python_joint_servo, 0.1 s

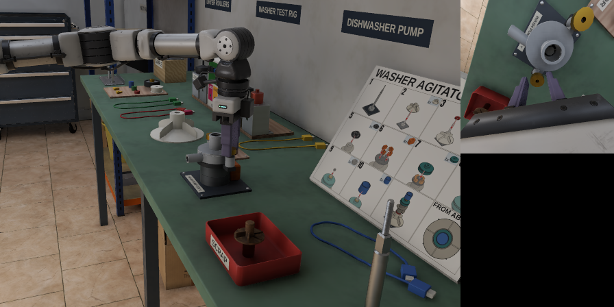R joints -16 95 86 58 88 96 167, 883 -152 109, 0 1 -100, 49 87 1, 37. Torso joints 600. Camera 719 -1073 448, 16 92 -35, 99 -16 4
arm.servo_j([-0.272, 1.659, 1.509, 1.010, 1.537, 1.673, 2.908])
arm.gripper.move(0.037)
torso.move(0.600)

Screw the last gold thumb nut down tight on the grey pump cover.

arm.servo_j([-0.277, 1.659, 1.508, 1.015, 1.533, 1.668, 2.716])
